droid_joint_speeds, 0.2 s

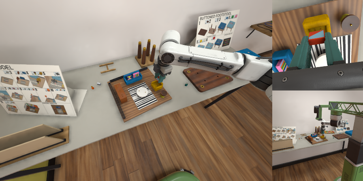R joints 61 74 -97 115 73 -91 -41, 807 -85 117, 0 0 -100, -100 -9 0, 29. Torso joints 411. Base. Head -20 57. Camera 508 171 558, 51 -18 -84, -34 -94 0

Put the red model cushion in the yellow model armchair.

[-0.03, -0.07, -0.09, -0.02, -0.09, 0.05, -0.06, 0.80, 0.000, 0.000, 0.000, 0.00, 0.00, 0.00]
